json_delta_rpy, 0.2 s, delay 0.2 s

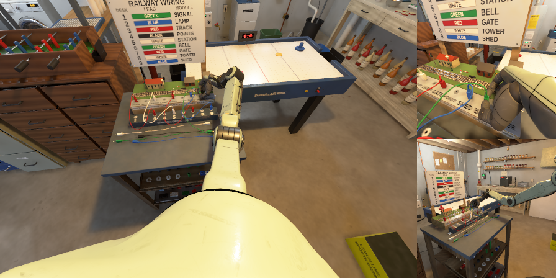R 821 217 70, -24 54 -81, 90 43 1, 1, tips 23 40 129, 25 65 131, 8 54 76, -13 52 67. Base. Camera 102 15 668, 57 12 -81, 20 -98 0

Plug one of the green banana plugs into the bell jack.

{"arm": {"grip": 0.00}}
